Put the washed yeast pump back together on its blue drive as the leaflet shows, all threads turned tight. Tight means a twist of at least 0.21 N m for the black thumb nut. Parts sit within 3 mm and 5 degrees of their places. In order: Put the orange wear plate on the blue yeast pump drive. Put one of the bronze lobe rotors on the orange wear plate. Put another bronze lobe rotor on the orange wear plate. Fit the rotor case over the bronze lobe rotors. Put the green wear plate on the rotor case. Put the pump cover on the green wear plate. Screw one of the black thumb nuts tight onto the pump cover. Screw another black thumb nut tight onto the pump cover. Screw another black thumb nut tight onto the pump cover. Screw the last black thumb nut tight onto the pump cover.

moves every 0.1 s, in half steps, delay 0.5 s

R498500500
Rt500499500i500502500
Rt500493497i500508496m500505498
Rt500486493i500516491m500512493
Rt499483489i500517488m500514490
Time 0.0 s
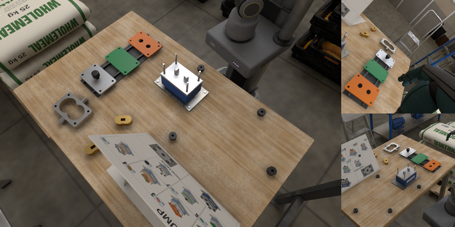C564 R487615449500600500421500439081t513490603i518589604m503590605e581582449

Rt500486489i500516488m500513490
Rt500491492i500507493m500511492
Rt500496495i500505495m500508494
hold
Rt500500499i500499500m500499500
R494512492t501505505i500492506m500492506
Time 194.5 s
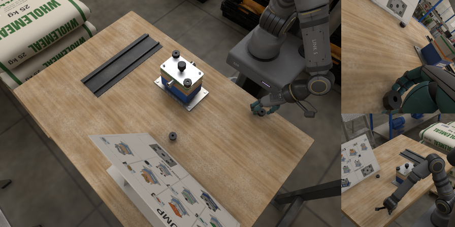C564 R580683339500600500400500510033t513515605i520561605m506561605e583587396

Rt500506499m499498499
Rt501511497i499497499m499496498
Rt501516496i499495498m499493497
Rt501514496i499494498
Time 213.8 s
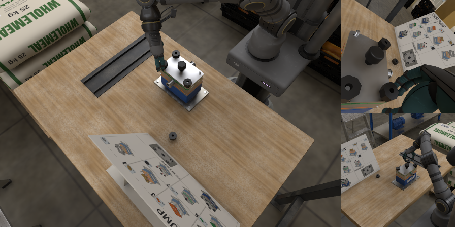C564 R485654373501600500510500401032t513518604i521563606m505562606e557601395

R428500505t501501500
R441502468
R482502453i499496500m499493499
R541500462m499498500e543476484
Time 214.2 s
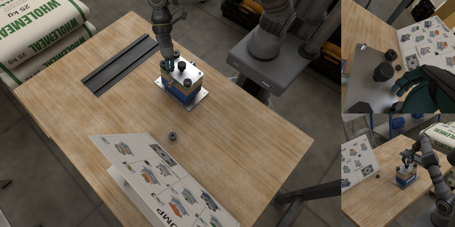C564 R495654374500600500510500400033t511515604i520561606m505561605e565595394

R572498493e568454495
R557498534m500501500
R518498549t509508500
R457500538t503504500
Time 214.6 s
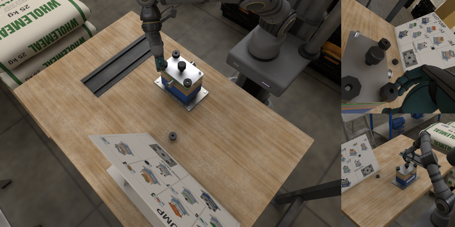C564 R485654374501600500510500401032t513518604i520563605m506562605e557601394

R428502505t500501500i500501500
R441502468
R480502453i499497499m499493499
R541500462m500498500
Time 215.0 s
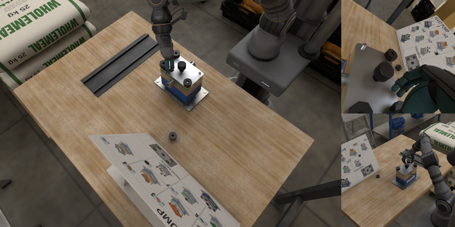C564 R495654374500600500510500400033t512515605i520561606m505561605e565596394

R566498487
R535498513e530478501
R493500520t509509500e490508500
R475500517t506508499e476518499
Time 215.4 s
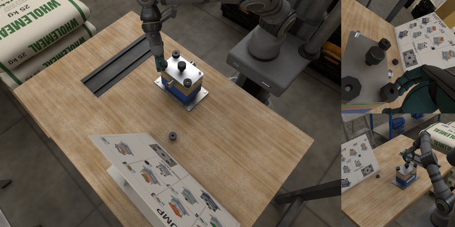C564 R485654374501600500510500401032t513518604i520563606m506562605e557601394

hold
Rt500501500
Rt498499500
R498500500
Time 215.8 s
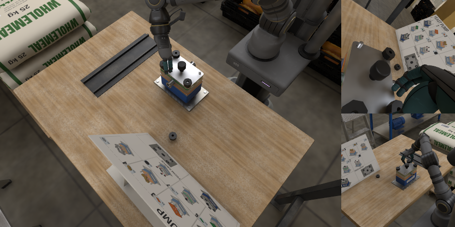C564 R492654372500600500510500400034t511514605i520561605m506561605e564596394

Rt499502500i500497500m500496500
Rt499504500i500496500m500495500
Rm500495500
Rt500498500i500496500m500495500
Ri500496500m499500500
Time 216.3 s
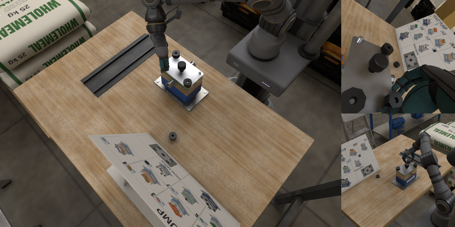C564 R490654373501600500510500400030t514519604i520561605m506561605e561599393

hold
Rt500502500i500501500m500498499
Rt501514497i499495498m500492497
Rt501519495i499492497m500490496
Rt501517496i499492498
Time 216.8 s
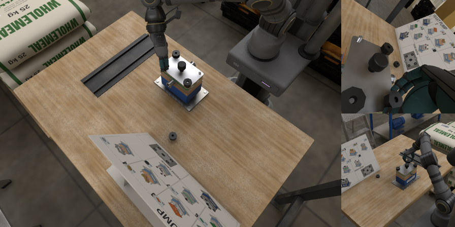C564 R489654373501600500510500400025t513519604i520556605m506557606e561599393

Rt501519495i499491498m500489496
Rt501521493i498490497m499488495
Rt501522493
Rt501524492i498488497m499486495
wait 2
R498500500500518500500i499489496
R498500502500534500500t502525491i498488496m500486494
R498500502500546500500t502528489i498487495m500485493
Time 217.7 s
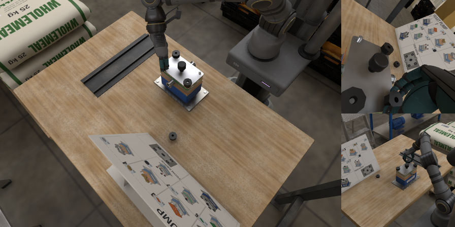C564 R490654373501600500510500400021t513521604i520554605m504555605e561599393

R498500502500548500500t504531487i498486495m500483492
R498500502500548500500
R496500502502548500500t507531487m498481491
R496500502502548500500t509531487e542482496
R496500502502550500500
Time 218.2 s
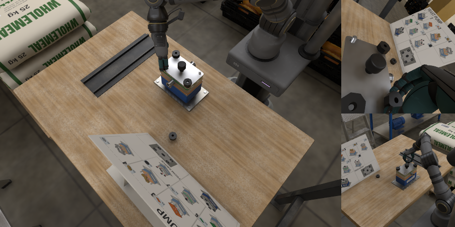C564 R490654373501600500497500400020t512521604i520553605m505555606e563597393

R494500502500550500500
R498500502500550500500t511530487i496487495
R496500502500550500500
R496500502500548500500t514530487i495487494e536492493
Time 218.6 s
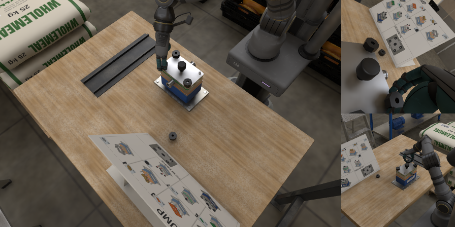C564 R490654373501600500469500405019t507522604i521552605m505556606e570593394

R496500502502538500500
R496498502502528500500
R498500502500496500500
Rt517530487i496486495
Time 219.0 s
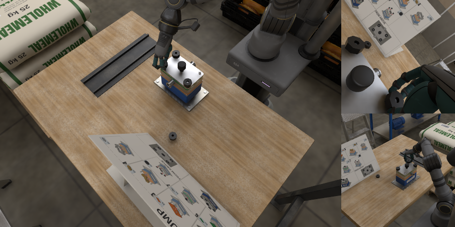C564 R490654373501600500442500419017t506523603i522552605m501555605e577590394

hold
hold
hold
R498500502500516500500
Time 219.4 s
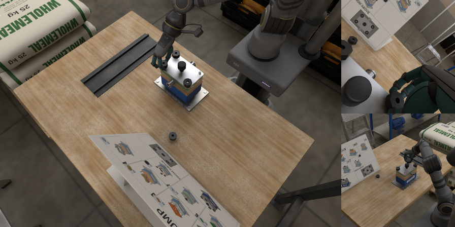C564 R490654373501600500427501432017t505523603i521552604m501555605e582589393

R498500502500528500500t516531486i497485493
R496500502500538500500
R496500502500540500500
R498500502502542498500e525512467
R498500502502542498500t517531486i495485494m503481491
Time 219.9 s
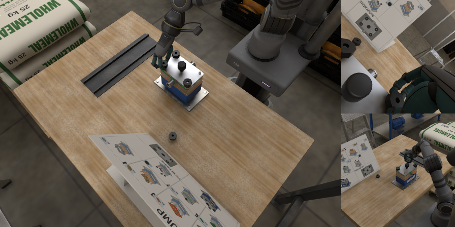C564 R490654373501600499432500427018t507523603i521553605m501555605e581589394

R498500502500542498500
R498500504500538500500
R496500506500528500500t519532485i497486494m503479490
hold
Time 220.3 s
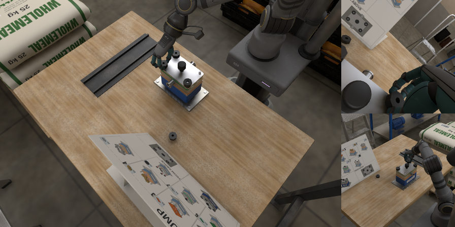C564 R490654373501600499419500441018t507523603i522551604m501555605e585588392

hold
Rt519532485i495484493m497480491
hold
Rt513525492i495487495m498484494
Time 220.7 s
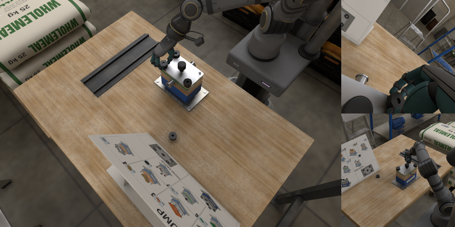C564 R490654372501600499408501461019t506523603i520552604m501556606e589591386

Rt496505499i500497499m502494498
R500496512t488481506i502504501m504502501
Rt488478507i502506501m503504501
R503496514t488477506i502505501m502504500
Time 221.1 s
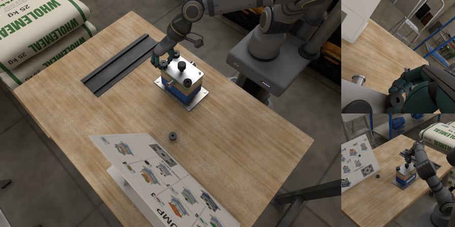C564 R490654373501600499406500466019t507523604i522551604m507557606e590592385

R503494514t488478506i502504501m502504500
R503488514t486473505i502507500m501506499
R500470510t484474501i500511500m500508499
R500456502t490485499i500510500m498505499
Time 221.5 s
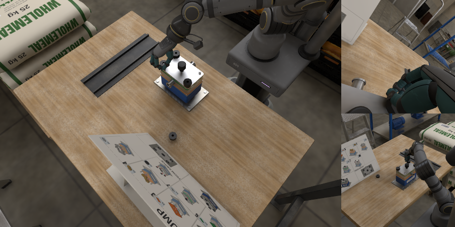C564 R489654372501600499406500467000t525542598i520549604m505556606e590592384

R500452498t499497500i498507500e506502496
R500460498t503504501
R500476500i498501500
hold
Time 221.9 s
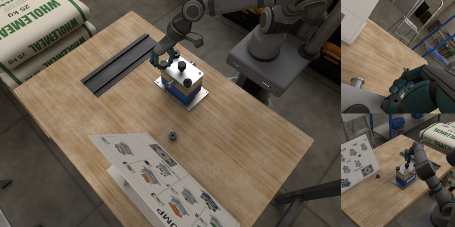C564 R490652373501600499405500468025t517521604i523555605m508561606e590592384

R498496500t501502500
Rt501501500
R498500500
hold
